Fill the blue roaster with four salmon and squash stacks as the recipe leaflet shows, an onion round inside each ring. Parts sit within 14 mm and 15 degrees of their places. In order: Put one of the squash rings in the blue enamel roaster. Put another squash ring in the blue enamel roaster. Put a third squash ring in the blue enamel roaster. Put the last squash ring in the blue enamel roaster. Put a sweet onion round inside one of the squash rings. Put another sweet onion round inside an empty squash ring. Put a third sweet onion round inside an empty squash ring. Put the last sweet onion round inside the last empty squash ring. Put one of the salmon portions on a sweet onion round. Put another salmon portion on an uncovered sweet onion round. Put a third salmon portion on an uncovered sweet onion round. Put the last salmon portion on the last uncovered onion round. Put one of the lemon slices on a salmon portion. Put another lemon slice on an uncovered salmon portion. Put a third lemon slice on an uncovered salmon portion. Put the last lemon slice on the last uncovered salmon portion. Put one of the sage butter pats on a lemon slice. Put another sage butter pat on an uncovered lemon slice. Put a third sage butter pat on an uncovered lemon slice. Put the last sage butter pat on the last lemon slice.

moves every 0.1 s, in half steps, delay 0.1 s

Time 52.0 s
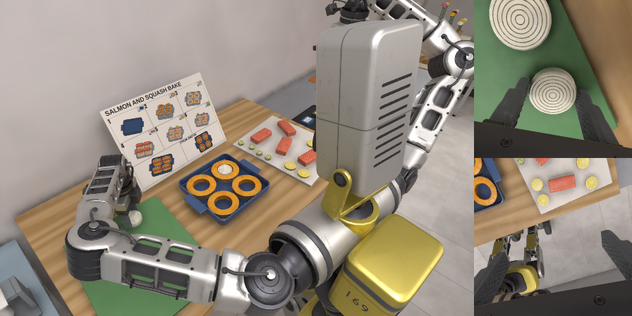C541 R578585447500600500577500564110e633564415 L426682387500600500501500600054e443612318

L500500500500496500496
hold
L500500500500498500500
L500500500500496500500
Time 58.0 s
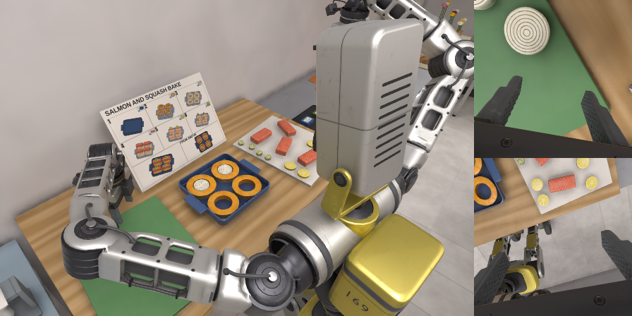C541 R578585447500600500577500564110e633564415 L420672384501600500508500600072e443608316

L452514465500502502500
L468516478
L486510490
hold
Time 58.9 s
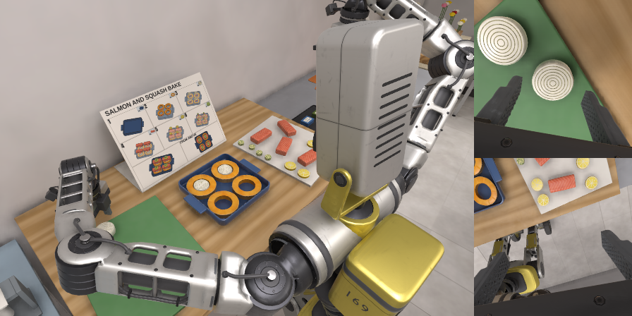C541 R578585447500600500577500564110e633564415 L409675376500600500510500600072e443611312

L496526501
L498524500500500500491
L500518500
L500510500500500500486
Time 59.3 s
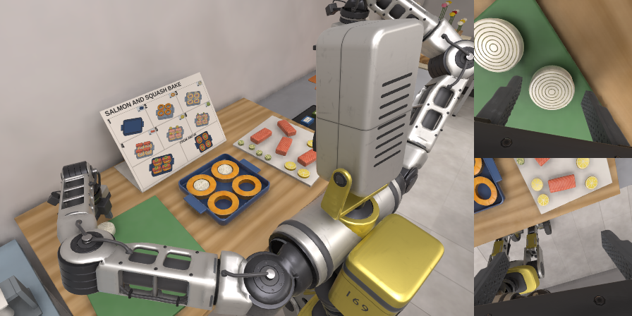C541 R578585447500600500577500564110e633564415 L408680376500600500510500600072e442613313

L500506500
L500502500500502500497
hold
L500500500500502500495
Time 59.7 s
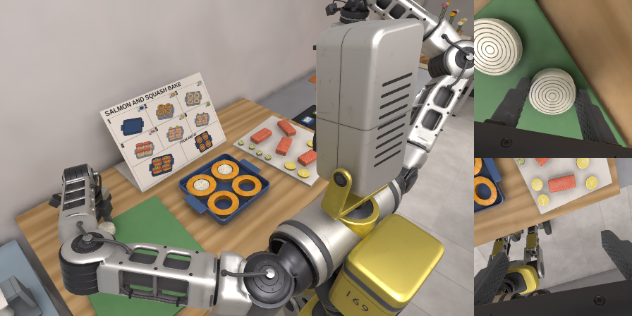C541 R578585447500600500577500564110e633564415 L408682376500600500510500599054e442614314

L500500500500504500500
hold
L500500500500502500500
L500500500500502500500
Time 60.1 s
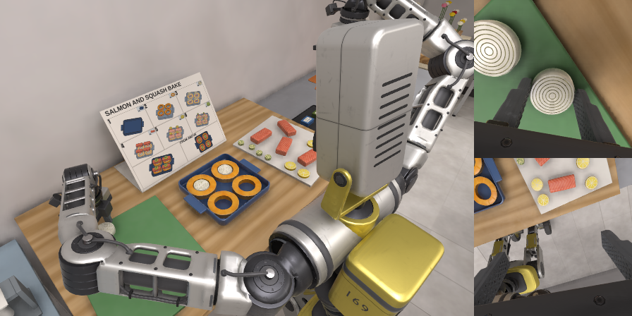C541 R578585447500600500577500564110e633564415 L408682376500600500512500599051e442614314

hold
hold
L502478500
L508458503e502474500
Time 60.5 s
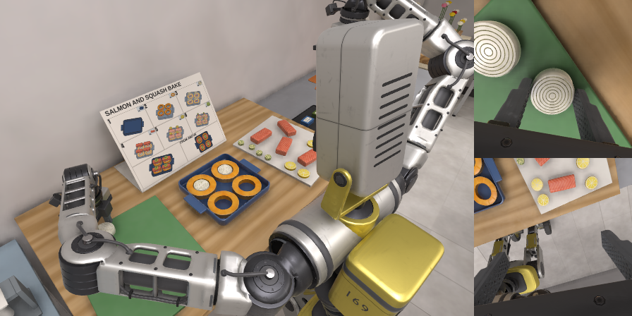C541 R578585447500600500577500564110e633564415 L408682376500600500513500599050e442614314

L537448517500502500500
L567452530
L587466540
L596482544
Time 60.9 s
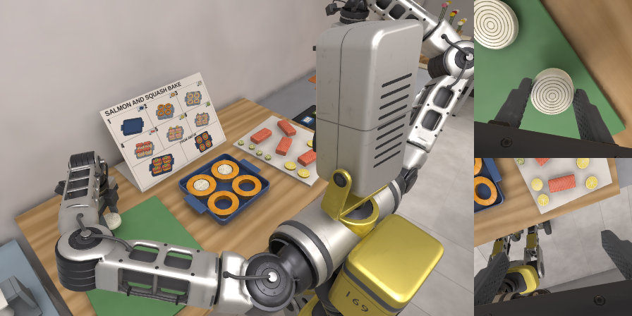C541 R578585447500600500577500564110e633564415 L416672379500600500514500599050e443608313

L599494544
L600498546500502498500
L600500546
L600500546
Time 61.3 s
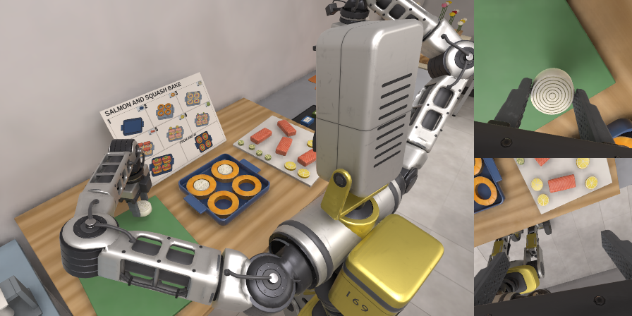C541 R578585447500600500577500564110e633564415 L437670389500600500515500599050e444606318

L600500546500502500500e516484552
L602500546e521482558
L602500546
L599500544
